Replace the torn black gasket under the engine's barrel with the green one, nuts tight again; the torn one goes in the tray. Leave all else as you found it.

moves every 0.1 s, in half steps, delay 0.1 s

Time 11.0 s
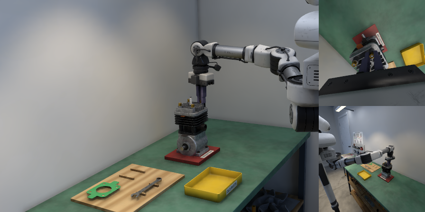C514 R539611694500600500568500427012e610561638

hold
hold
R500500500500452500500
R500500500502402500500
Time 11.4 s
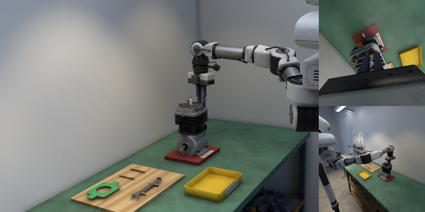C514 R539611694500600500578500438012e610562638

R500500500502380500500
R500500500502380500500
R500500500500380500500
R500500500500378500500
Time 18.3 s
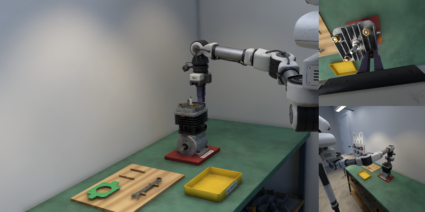C514 R539610694500600500533500594012e610566639

R502500500500382500500
R502500500500382500500
R502500500500380500500
R502500500502380500500
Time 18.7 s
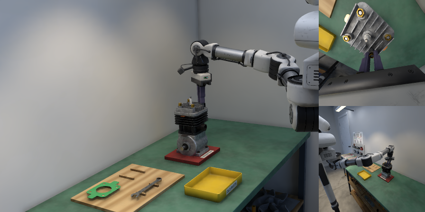C514 R539610693500600500449500586012e610568640

R502500502502380500500
R502500502502380500500
R502500502502382500500
R500500502502382500500
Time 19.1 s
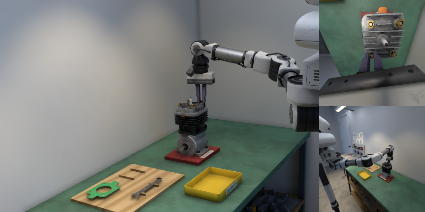C514 R539610693500600500401500516012e610569640

R500500502502388500500
R500500502502428500500
hold
R500500502500496500500
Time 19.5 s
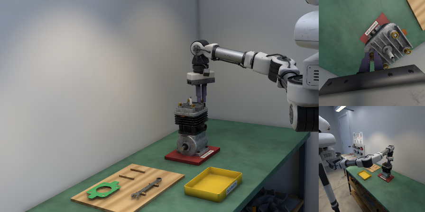C514 R539610693500600500411500454012e610570640

hold
hold
R500500502500502500510
R500500502500502500508
hold
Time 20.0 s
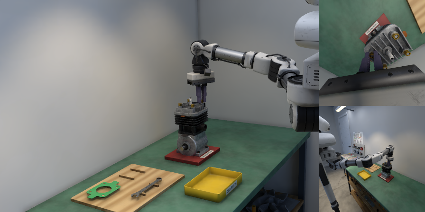C514 R539610693500600500411500454012e610570640

hold
R500500500500508500500
R500498498500548500500
R500500498500592500500
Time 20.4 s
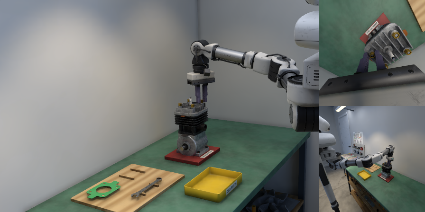C514 R539610694500600500406500467020e610569640

R500500500500614500500
R500500500500620500500
R500500500498620500500
R500500500498620500500
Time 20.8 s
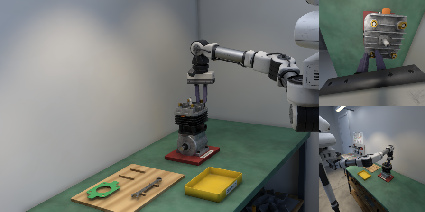C514 R539610693500600500413500549020e610568640

R500500500500620500500
R498500500500620500500e502498498
R500500500500620500500
R500500500500618500500
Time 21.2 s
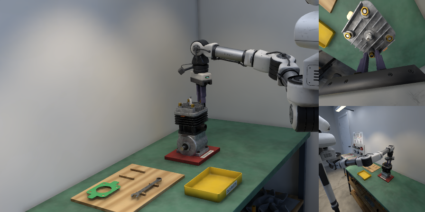C514 R539610693500600500482500598020e610567640

R500500500500618500500
R500500500500620502500
R500500500500620502500
R500500500498620500500
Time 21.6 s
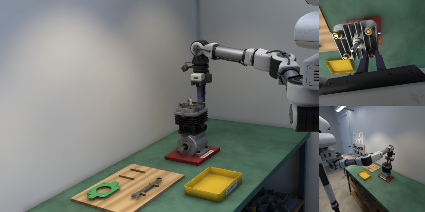C514 R539610694500600501564500577020e610565639

R500500500498620500500
R500500500498620500500
R500500500500618500500
R500498500500618500500e498496500
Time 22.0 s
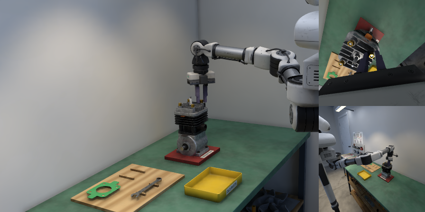C514 R539610694500600500600500501020e610563639

R500500500500620500500
R500502500498620500500
R500500500498620500500
R500500500498620500500
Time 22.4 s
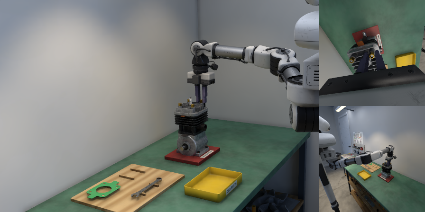C514 R539610694500600500565500424020e610562638

R500500500500620500500
R500500500500612500480
R500500500500570500500
R500498500500526500500
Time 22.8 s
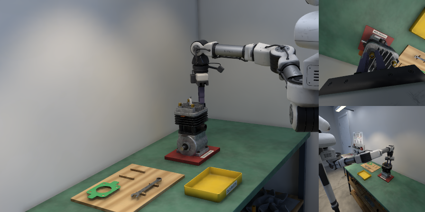C514 R539610694500600500497500400020e610559637

hold
R500500500
hold
R500500500500492500500
R500500500500452500500
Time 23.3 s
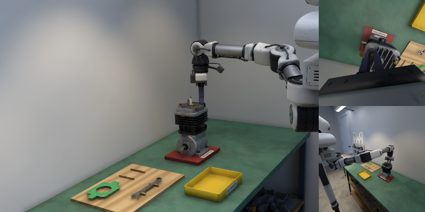C514 R539610693500600500496500400012e610559637

R500500500500408500500
R500500500500386500500
R500500500500382500500
R500500500502380500500
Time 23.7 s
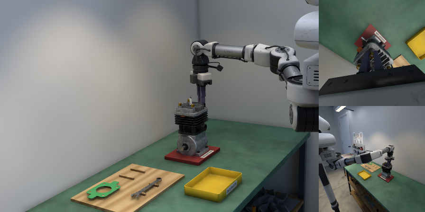C514 R539610694500600500558500418012e610561638

R500500500502380500500
R500500500502380500500
R500500500502380500500
R500500500500380500500
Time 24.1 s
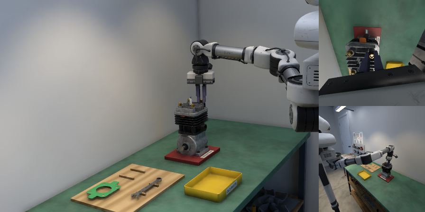C514 R539610694500600500600500492012e610564639

R500500500500380500500
R500500500502380500500
R502500500502382500500
R502500500500382500500
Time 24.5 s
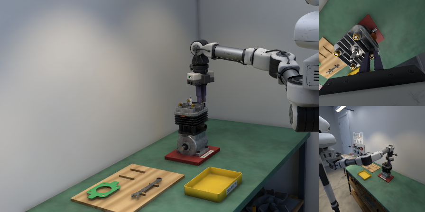C514 R539610694500600500570500571012e610566639

R502500500500380500500
R502500500502380500500
R502500500500380500500
R502500500500380500500
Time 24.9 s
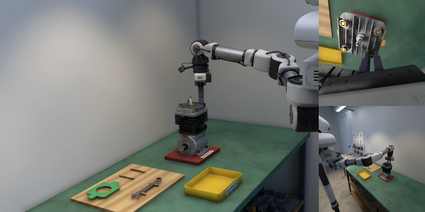C514 R539610693500600500491500600012e610567640

R502498500502380500500
R502498500502382500500
R502498500502382500500
R500498502502380500500
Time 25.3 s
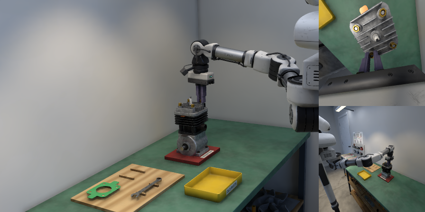C514 R539610693500600500418500557012e610569640

R500498502502380500500
R500498502502380500500
R500500502502388500510
R500500502502430500508
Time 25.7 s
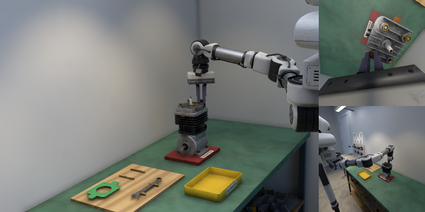C514 R539610693500600500404500474012e610570640

R500500502502474500500
hold
R500500500500500500500
hold
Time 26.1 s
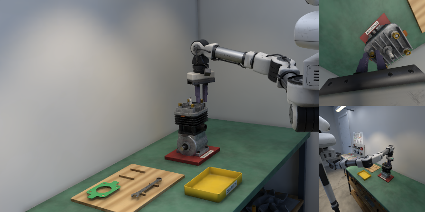C514 R539610694500600500411500454020e610570640

hold
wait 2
R500500498500548500500
R500500498500598500500
R500500500498618500500
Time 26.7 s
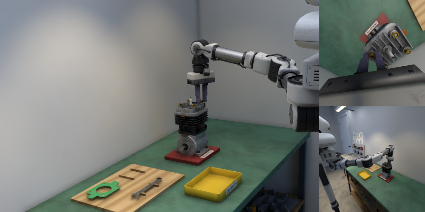C514 R539610693500600500403500476020e610569640

R500500500498618500500
R500500500500620500500
R500498500500620500500
R500498500500620500500
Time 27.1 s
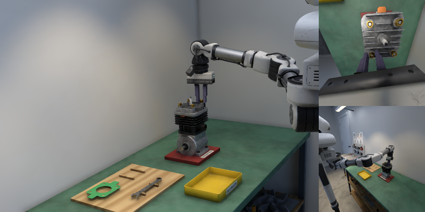C514 R539610693501600500419500559020e610568640

R500500500500620500500
R500502500500620502500
R500500500500618502500
R500500500498618500500e502500498
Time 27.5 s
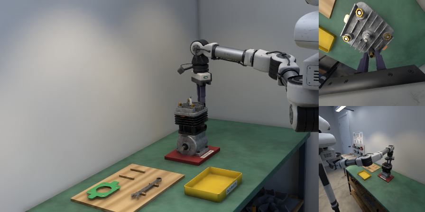C514 R539610693500600501493499600020e610566639

R500500500498620500500
R500500500498620500500
R500498500500620500500
R500500500500620500500
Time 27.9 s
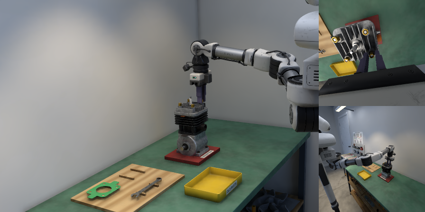C514 R539610693500600500572500570020e610565639

R500500500500620500500
R500500500498620500500
R500500500498618500500
R500500500500618500500
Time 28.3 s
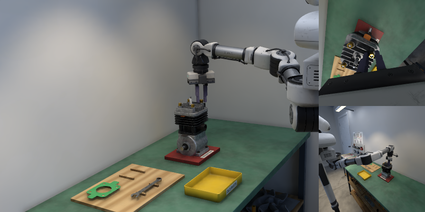C514 R539610694500600500599500490020e610563639

R500500500500620500500
R500500500500620500500
R500500500498620500500
R500500500498620500500
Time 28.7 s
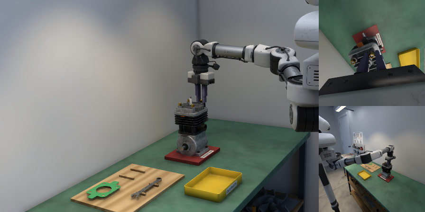C514 R539610693500600500556500417020e610560638

R500500500498612500480e498494498
R500500500500570500500
R500500500500526500500
hold
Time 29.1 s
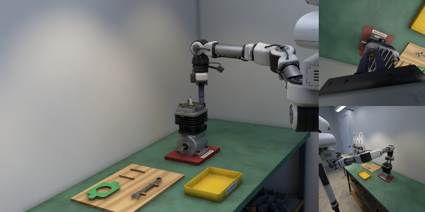C514 R539610693500600500496500400013e609559637

R500500500500492500500
R500500500500452500500
R500500500500408500500
R500500500502384500500
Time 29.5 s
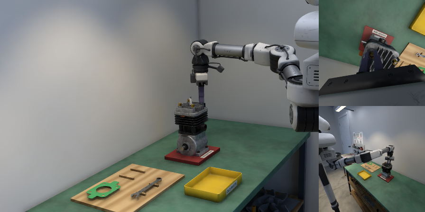C514 R539610693500600500518500402012e609560638

R500500500502380500500
R500500500502380500500
R500500500500382500500
R500500500500382500500
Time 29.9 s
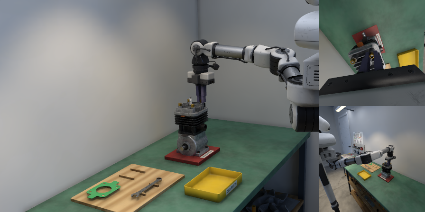C514 R539610694500600500587500451012e610563639

R500500500502380500500
R500500500502380500500
R500500500502380500500
R500500500500380500500
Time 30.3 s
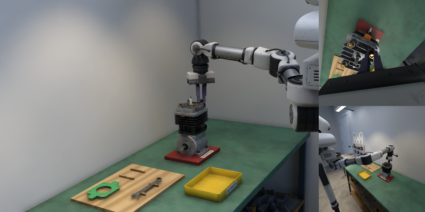C514 R539610694501600500594499535012e610565639

R500500500500380500500
R500500500500380500500
R502500500500380500500
R502500500502382500500
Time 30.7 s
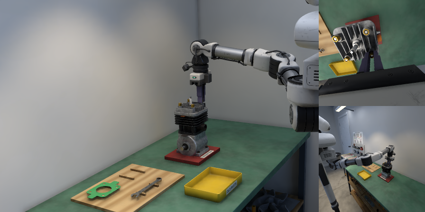C514 R539610693501600500533500594012e609566640

R502500500502382500500
R500500500500380500500
R500498500500380500500
R500498500500380500500
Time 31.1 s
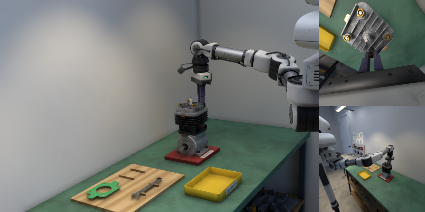C514 R539610693500600500449500586012e610568640

R502498500502380500500
R502498500502380500500
R502498500500382500500
R500498500500382500500
